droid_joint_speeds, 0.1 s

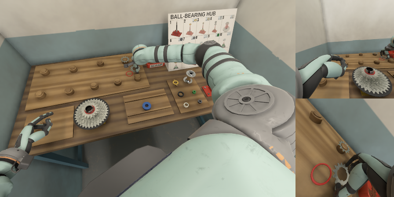R joints 56 56 -69 78 55 -60 89, 593 -337 10, 1 0 -100, 94 -34 1, 37, tips 13 6 94, 13 73 95, 5 37 62. L joints 0 25 -13 137 50 -70 66, 388 111 137, 17 -69 -71, -98 -5 -18, 0, tips 27 -66 80, 24 -92 102, 4 -34 54. Torso joints 283. Base. Camera 93 -43 579, 41 -34 -84, -58 -81 5

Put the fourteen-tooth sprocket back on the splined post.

[0.00, 0.00, 0.00, 0.01, 0.00, -0.01, 0.01, 0.61, -0.002, 0.009, 0.017, 0.001, -0.009, 0.012, 0.000, 0.000, 0.000, 0.00, 0.00, 0.00, 0.00, 0.00, 0.00, 0.00, 1.00, 0.000, 0.000, 0.000, 0.000, 0.000, 0.000, 0.000, 0.000, 0.000, 0.000, 0.000, 0.000, 0.00]
